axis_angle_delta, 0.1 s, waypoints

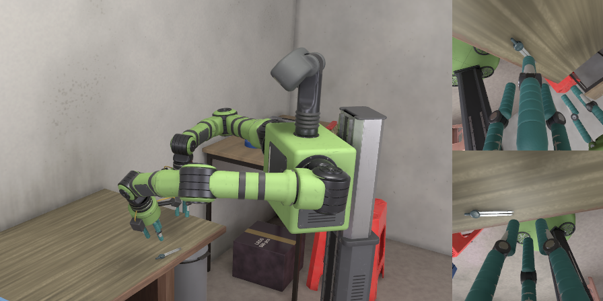R 343 -287 833, 0 0 -100, -40 -92 0, 24. L 442 -171 824, -29 -43 -86, 50 -83 24, 38. Camera 554 1298 1563, -20 -93 -31, -98 21 3

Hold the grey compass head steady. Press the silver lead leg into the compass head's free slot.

right position: 0.0 0.0 0.0
left position: 0.2 0.2 1.0; rotation: 0.48 0.17 -0.86 0.3; gripper: 3.8
